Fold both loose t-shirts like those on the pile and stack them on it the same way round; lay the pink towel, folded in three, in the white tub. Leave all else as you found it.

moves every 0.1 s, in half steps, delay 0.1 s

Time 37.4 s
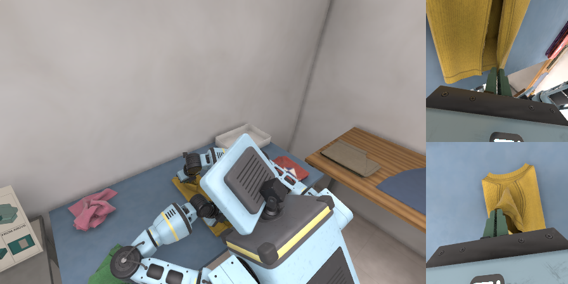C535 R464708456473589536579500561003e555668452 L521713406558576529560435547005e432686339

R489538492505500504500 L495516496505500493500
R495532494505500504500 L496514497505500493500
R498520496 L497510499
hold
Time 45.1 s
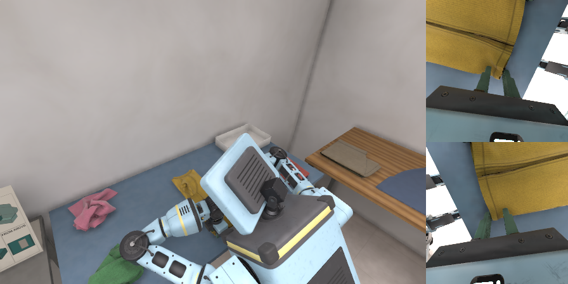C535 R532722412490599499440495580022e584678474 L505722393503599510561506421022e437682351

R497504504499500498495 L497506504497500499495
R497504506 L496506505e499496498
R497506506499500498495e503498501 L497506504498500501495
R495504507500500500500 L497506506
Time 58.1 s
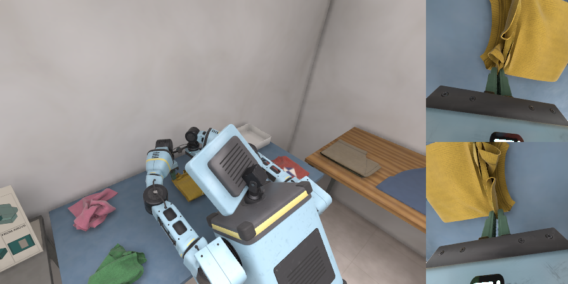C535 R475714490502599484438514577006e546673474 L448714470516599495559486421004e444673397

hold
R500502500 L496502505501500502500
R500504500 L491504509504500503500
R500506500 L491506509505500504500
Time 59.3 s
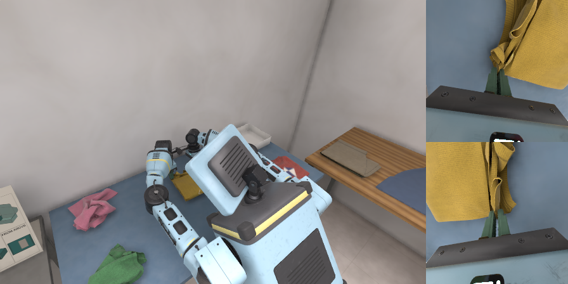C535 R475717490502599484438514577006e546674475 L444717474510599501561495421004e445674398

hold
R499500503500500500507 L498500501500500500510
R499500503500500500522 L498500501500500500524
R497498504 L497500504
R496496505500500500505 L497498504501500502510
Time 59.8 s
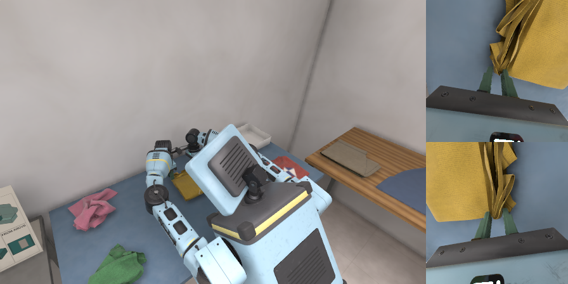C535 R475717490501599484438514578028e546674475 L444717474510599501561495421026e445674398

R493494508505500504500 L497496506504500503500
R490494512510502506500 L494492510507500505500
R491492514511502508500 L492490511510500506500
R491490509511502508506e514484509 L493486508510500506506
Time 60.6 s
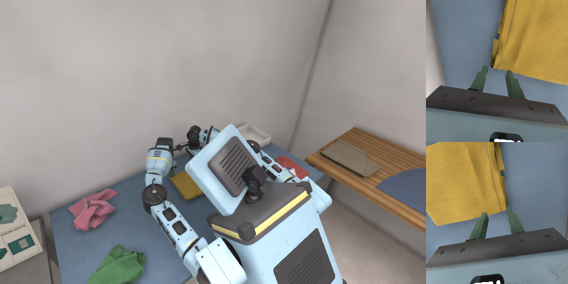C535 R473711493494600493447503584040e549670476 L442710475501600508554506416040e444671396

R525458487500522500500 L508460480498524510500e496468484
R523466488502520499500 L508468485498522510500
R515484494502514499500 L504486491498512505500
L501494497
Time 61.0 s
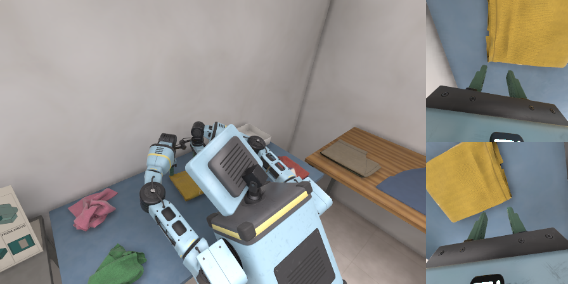C535 R478702490493600495461502592044e555665480 L444703472495600507539508408044e443665393

L498500501500500500500
hold
R504500498498502501500 L500500500500502500500
R513496491499516503500 L504496500499514503500
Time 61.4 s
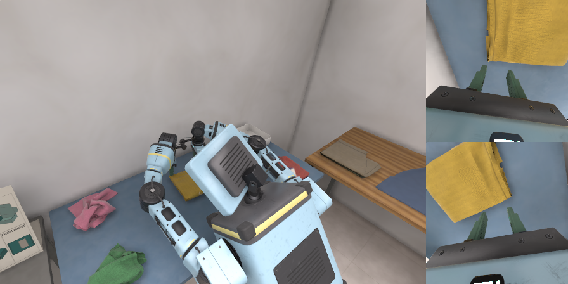C535 R478702490493600495462502592044e556665480 L444702472495600507538508408044e443664393

R524492485500530504500 L508490503499526507500
R531488482498536505500 L514488506498532510500
R536488479498538505500e555488523 L516490510497532508500
R539492475498538505500e556482521 L518492513499532507500
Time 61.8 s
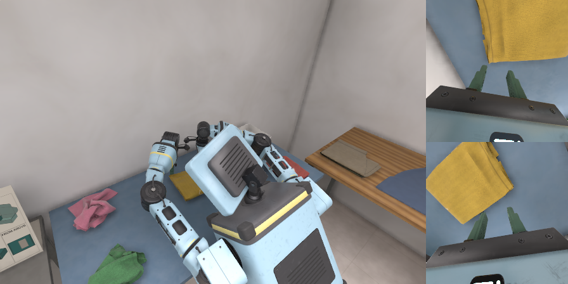C535 R484700487489599496483502599044e564664484 L446701472491599507520509402044e444664393

R538492473499536507500e553490520 L521492514499532507500
R535494473499536507500e549490515 L523492515499532507500
R535496473498538505500 L524496517497532508500
R532496474498538505500 L525496518497532508500
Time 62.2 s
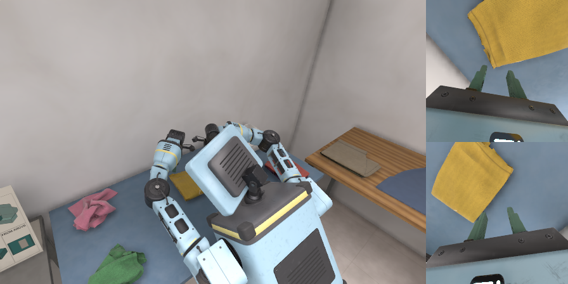C535 R492699481483599500511502599044e575661488 L451699476488599509495508400044e447662396

R526498475498536505500 L526498516499532507500
R519500476496534505500 L525500514497532508500
R515502477496532505500 L523504515494534510500
R511506474496532505500 L526506516493534513500e523496515
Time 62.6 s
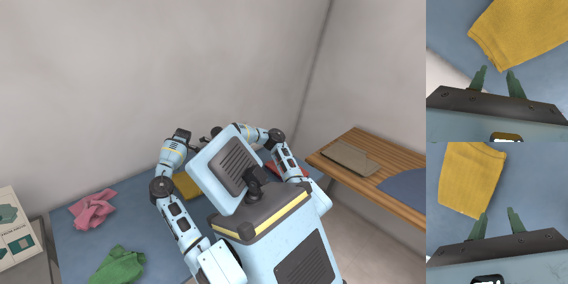C535 R497699476480598503536505593044e582660490 L456699479484598510471505405044e450662399

R508508471496530505500 L528508515493534513500e523496513
R503510471494530505500 L530510514493534513500e523496515
R500512470494530505500 L530512514492534511500
R498514470494530505500 L532514515492534511500
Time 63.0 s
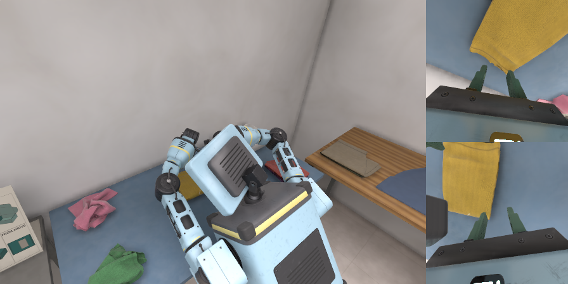C535 R498701470476597504557510582044e584659490 L462701482478597510447496415044e456661403

R494516467496530505500 L532518515494534510500
R490518467496530505500e487490493 L534520514495534512500
R487520466494530505500 L536520513492534511500
R484522465494530505500 L537522515492534511500
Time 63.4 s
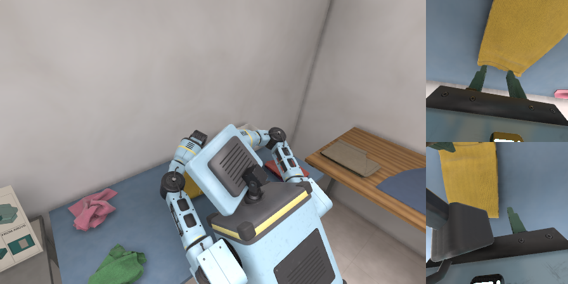C535 R497704463474596506573515566044e583658489 L469704485472595511428487432044e460663406

R483524468496528505500 L533522516494532510500
R488516481496518502500 L521516510497520506500
hold
R500500500
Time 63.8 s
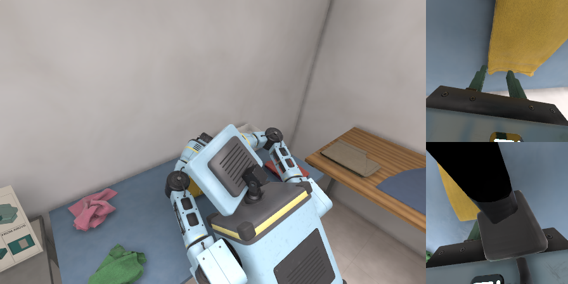C535 R494708458473596507583519553044e578657488 L475708488469594513418480447044e465665409

hold
R500502500 L500502500
R500512500502500499500 L500512500502500499500
R500526500503500496500 L498524501503500496500
R497532499503498496500 L496530502502498495500
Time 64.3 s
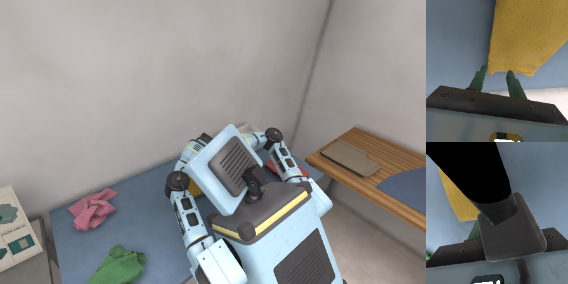C535 R494709458473596508583519553044e578658488 L475709488469594513418481447044e464665409

R498532501503498496500 L496532502502498495500e487510498
R500532500502498495500 L496530502503498496500
R500532500502498495500 L496530502503500496500
R498532501503498496500e487506498 L496532502502500495500
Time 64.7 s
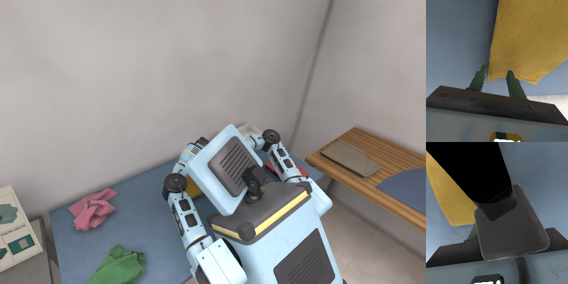C535 R494716457476597509583515554044e575661488 L474716488472595515418484445044e461668408

R500530500503500496500 L496530502502498495500
R500518500501500497500 L498516501
R500508500
L500506500
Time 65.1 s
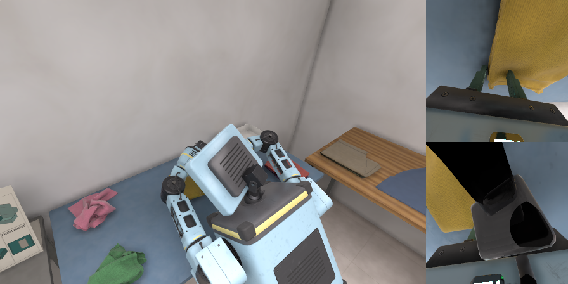C535 R494721458479597510583512555044e574662488 L474721488475596516418487445044e460671408

hold
hold
R499506498498500501500 L497506499498500501500
R496506497497500504494 L496504497497500504494
R496506497497500504500 L495504498496500505500
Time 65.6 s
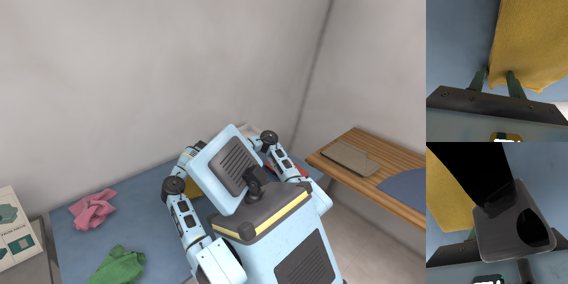C535 R494721457478597510583513555044e574662488 L473721488474595515418487445044e460671408

R496506497496500502493 L494506497496500505490
R496506497495500503500 L495504498496500505492
R497506499496500505490 L495504498496500505490
R497504499496500505490 L495506498496502505500
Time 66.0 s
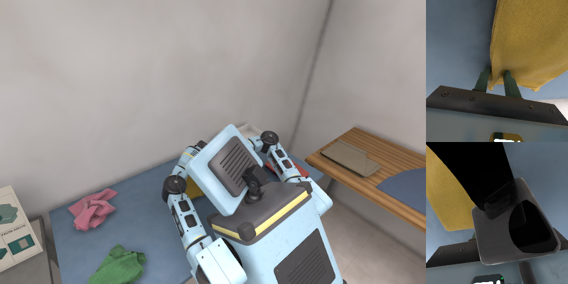C535 R493721457475596507582518554032e575663489 L472721488471595512418482445030e461670409

R497506499496500505495 L496506497497502506494
R496506497496500505500 L495506498495500507500
R496506497496500505492 L496506500494500505492
R496506497496500505500 L495506498496500505500
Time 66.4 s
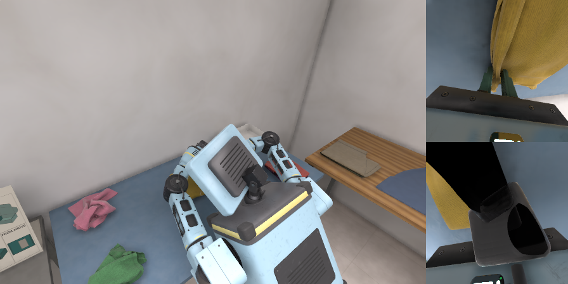C535 R492721456470595504581523554019e577665490 L472721487467594510419477446019e463670410

R497506499496500502494 L496506497497500504493
R497506499496500502494 L497506499497500504493
hold
L498508501
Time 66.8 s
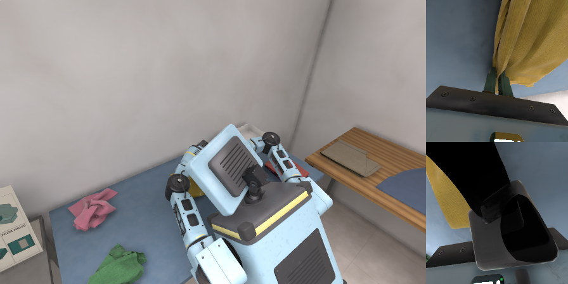C535 R491721456467594501580527553008e578666491 L471720487464593507420473447008e464670410

hold
hold
hold
R496494497503498496500 L495494498500500496500
R493480495503498492500 L491480496503500492500
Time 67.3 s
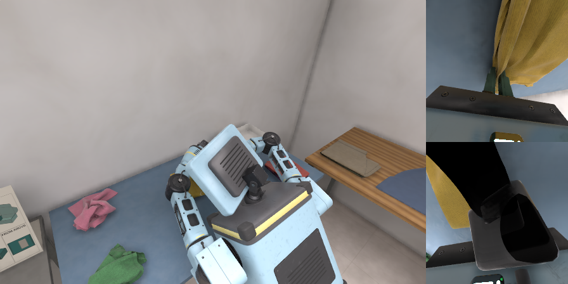C535 R491721456467594501580527553008e578666491 L471720487464593507420473447008e464670410

R492470493504500491500 L488472495504500491500
R492466493504500491500 L491468496505498493500
R493466495504500491500e479470482 L495466496505498493500
R494466497504500491500 L494466497504500491500
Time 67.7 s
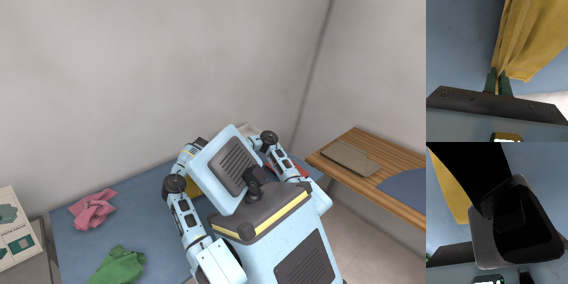C535 R489715455473596504582520554007e573662488 L469714485469595510419479446007e461668408

R494468497504500491500 L491468496504500491500e486482487
R493468495503500492500 L491468496504500491500e488478486
R493468495503500492500 L494468497504500491500e488484486
R495472496504500491500 L495472496503500492500
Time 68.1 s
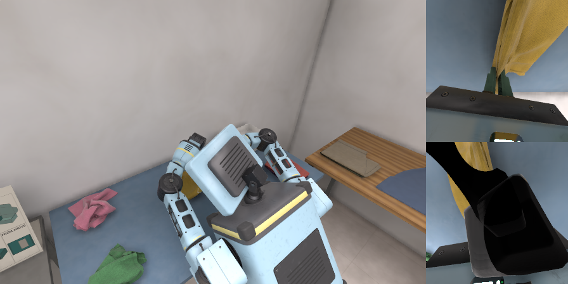C535 R488708454480598507583513555007e569656484 L468707484476596513417487445007e458664405

R496478497 L496478497
R499494498
hold
hold
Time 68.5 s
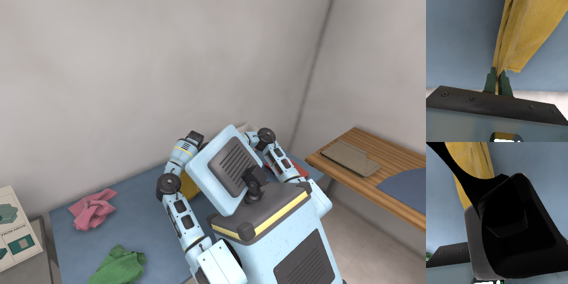C535 R487704453483598508583510555007e567654482 L467704484479597514417489445007e456663403

L500500500
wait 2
Re497508504
Re495530512
Re489546514
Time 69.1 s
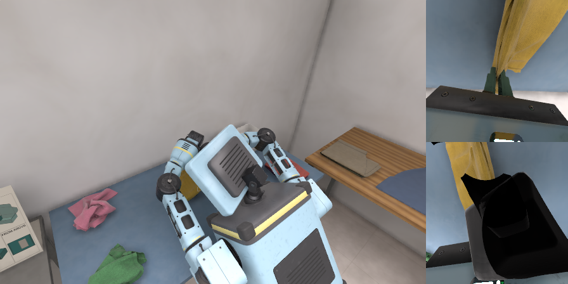C535 R487704453483598508583510555007e566655482 L467704484479597514417489445007e456663403

Re486550512
R497498499e486542507 L497498499
R491484491501498497500e477520494 L492484493501498497500
R482468487502498495500 L485466488503498494500
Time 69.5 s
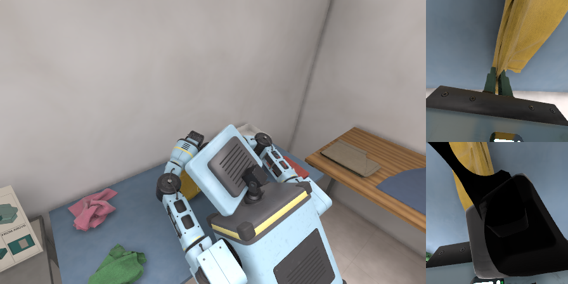C535 R487704453483598508583510555007e564665485 L467704484479597514417489445007e456663403

R478462484503498494500 L478462484503498494500
R481460485503498494500 L478462484502498495500
R485462488502498495500 L483464489502498495500
R486466491502498495500 L486466489501496493500
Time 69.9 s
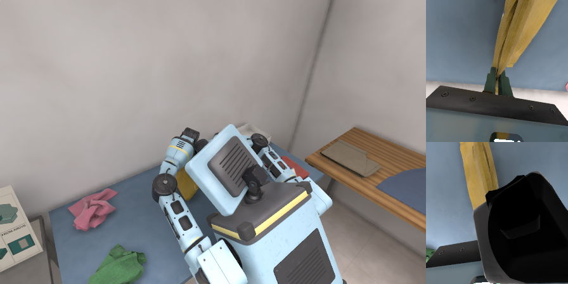C535 R483697450487599510582506556007e557661479 L463696481482597515418494444007e453660400

R490468494503498494500 L489468492501496493500
R495470496503496494500 L493470495503496494500
R499474498502492495500 L496474497503492494500
R503474501502486495500 L500476500502488495500
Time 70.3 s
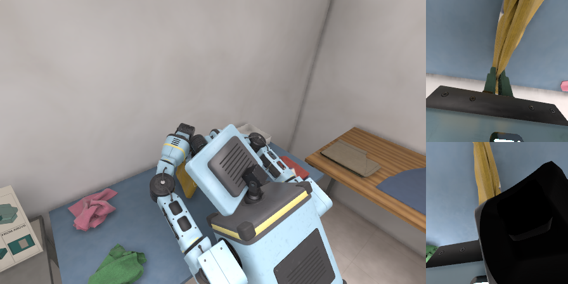C535 R481690449491599511581501558007e553657475 L461689479487598516419499441007e452658398

R506476503502484495500 L503476501502484495500
R510476506502484495500 L504476498503484496500
R511478508502484495500 L503478496503484496500
R515478508502484495500 L505478497502482495500
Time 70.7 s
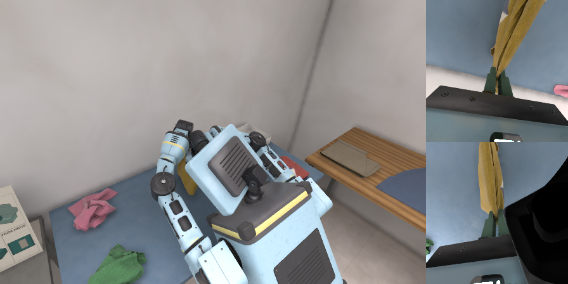C535 R482684449493599512574497567007e553655473 L461684479489598517425503433007e453655398

R519478510502484495500 L506480499502482495500
R523478513502482495500e516488505 L508480498503484496500
R526482516502484495500e519484506 L510482497503484496500
R527482517504484495500 L512482498503484494500
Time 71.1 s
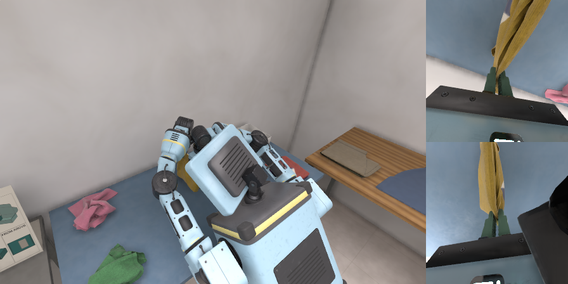C535 R486680452496599512565494576007e555652474 L462680478490598517435506425007e455654398

R531482520503484496500 L513482500503482494500
R536484522502484495500 L515484499502482495500e511486499
R540488524502482495500e533490516 L518486500502484495500
R542488525502482495500e540478513 L518488500502484495500
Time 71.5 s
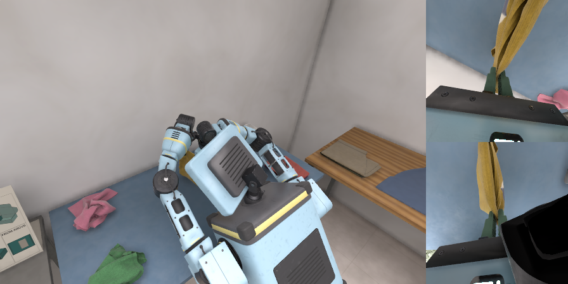C535 R493676456497599514555490583007e560651476 L465676478492598518445511417007e456651398

R546488528502484495500e544484515 L522490502502484495500
R546490528502486495500 L524492503503484496500
R531496520502490495500 L517496502501490497500
R511498508501496497500
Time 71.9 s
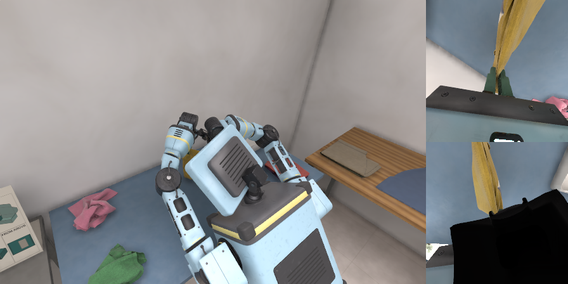C535 R502674462499599515544487589007e570648480 L470674478493598518456513411007e459650399

R500500500
hold
hold
hold
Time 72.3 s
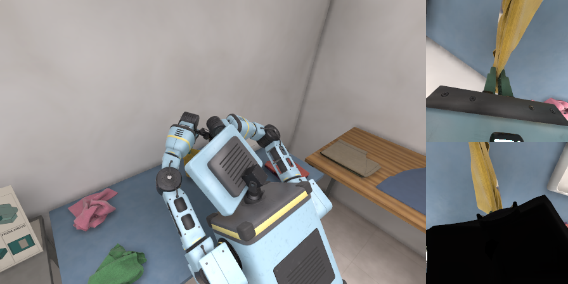C535 R504673463500599516543486589007e571648481 L471674478494598518457514411007e459650399

hold
hold
hold
hold
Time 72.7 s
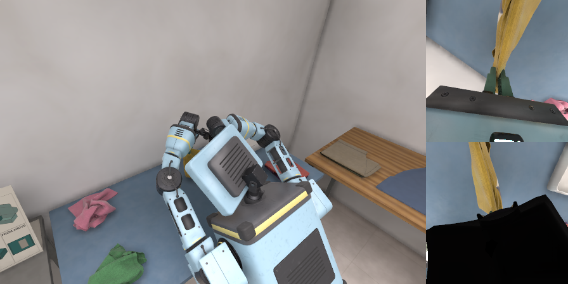C535 R504673463500599516543486589007e570648481 L471674478494598518457514411007e459650399

hold
hold
hold
hold
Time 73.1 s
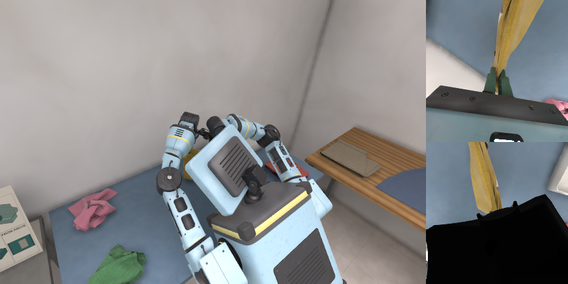C535 R504673463500599516543486589007e570648481 L471674478494598518457514411007e459650399

hold
hold
hold
hold
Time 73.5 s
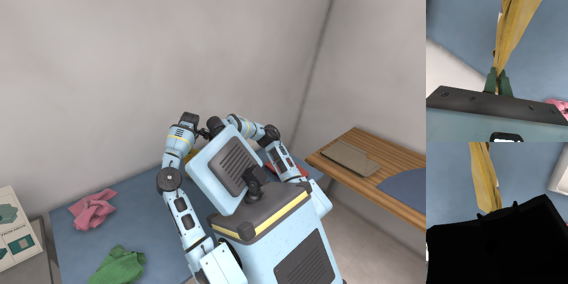C535 R504673463500599516543486589007e570648481 L471674478494598518457514411007e459650399

hold
hold
hold
hold
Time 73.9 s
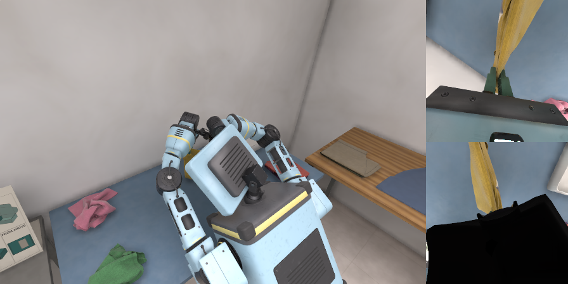C535 R504673463500599516543486589007e570648481 L471674478494598518457514411007e459650399

hold
hold
hold
hold
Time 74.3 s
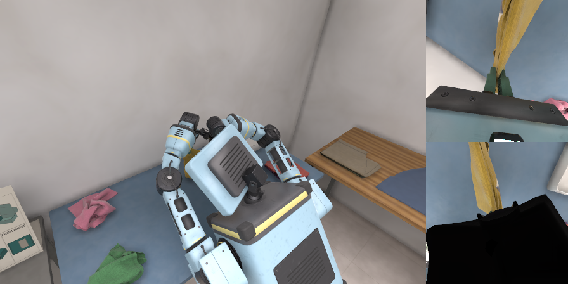C535 R504673463500599516543486589007e570648481 L471674478494598518457514411007e459650399

hold
hold
hold
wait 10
R502494499 L500494500e499510507
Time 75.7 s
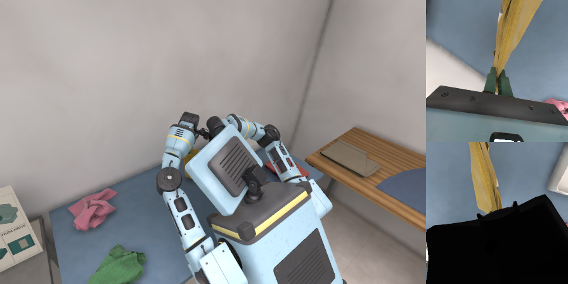C535 R504673463500599516543486589007e570648481 L471674478494598518457514411007e459650399

R502480499e496496500 L503478501503498501500e499520516
R501464497e496480497 L503462501e507518521
R501458497e501464493 L502454499e516506523
R500456500e505458493 L500456500e521496518
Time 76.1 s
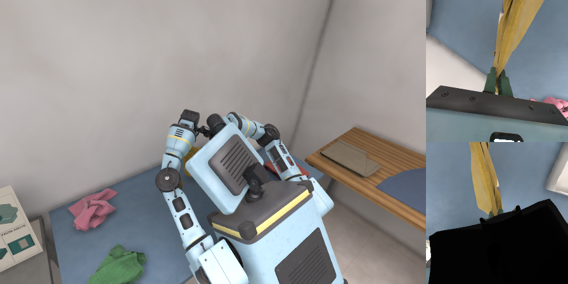C535 R504669462500599516543486589007e570646480 L471669478493598519458514411007e460652402

R499468503e503466494 L498468501e521492514
R499484503e501482497 L497486504e513494507
R499498503 Le504498503
hold
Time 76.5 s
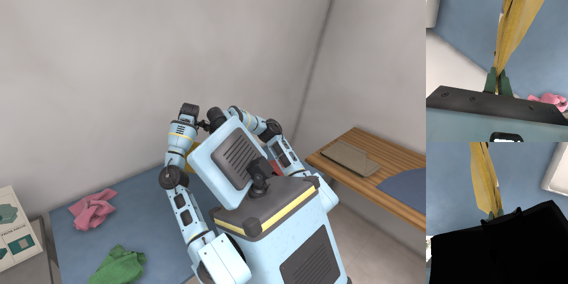C535 R504662463500599516543486589007e570639479 L471662478494598518458514411007e463651405

hold
hold
hold
hold
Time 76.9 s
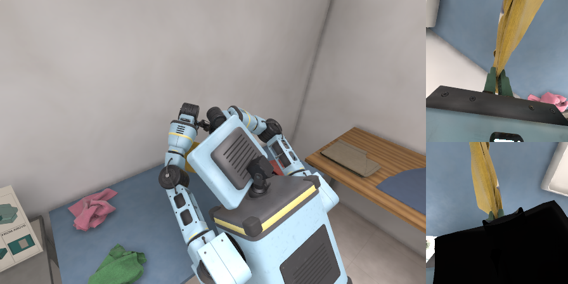C535 R504662463500599516543486589007e570639479 L471662478493598519458514411007e463651405

hold
hold
hold
B499498497
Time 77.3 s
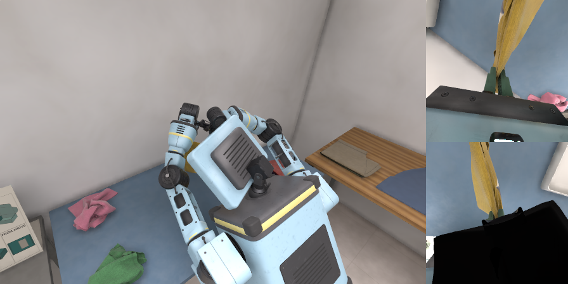C535 R504662463500599516543486589007e570639479 L471662478493598519458514411007e463651405

B498494487
B495488475
L504500503 B493482462
B491476451
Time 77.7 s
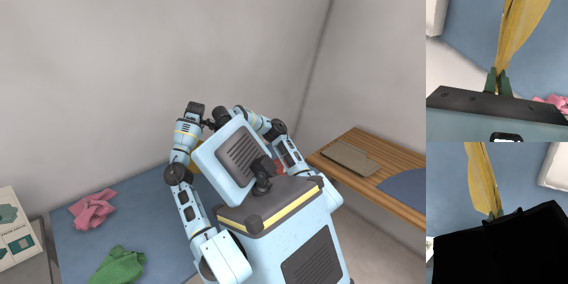C535 R513662467501599516547486587007e577639479 L480662484495598519453514413007e468651409

B489472442
B488469436
B486467431
B486466428
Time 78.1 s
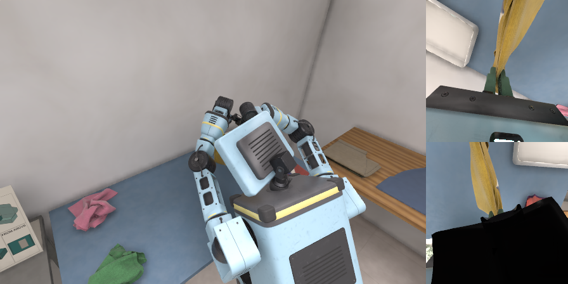C535 R546662478503599515562486577007e610639479 L518663501498598519438514423007e490651428

B486466428
B486467430
B487468435
B489472442
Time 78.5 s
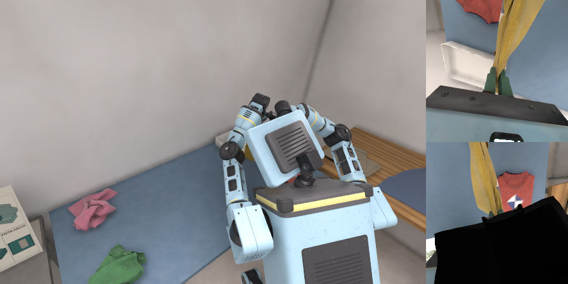C535 R589662483506599514577486562007e651639470 L565663511502598519423514437007e523651446

B491477451
B493482461
B495487473
B497493485
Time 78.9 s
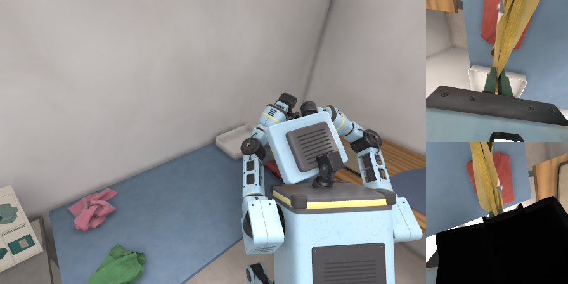C535 R616662481508599513585486551007e679639459 L597662512504598519415514448007e548651454

hold
hold
hold
hold
